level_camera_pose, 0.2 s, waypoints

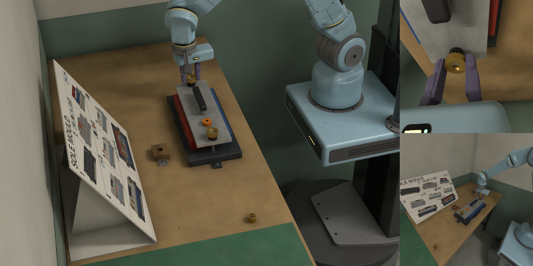R -84 1016 1551, -1 100 0, -95 -1 -33, 28. Base. Camera 1106, -3 62 79, 100 4 0
R479754638499600500405499467028 B500500500

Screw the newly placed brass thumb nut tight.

R479754640499600500402499518023
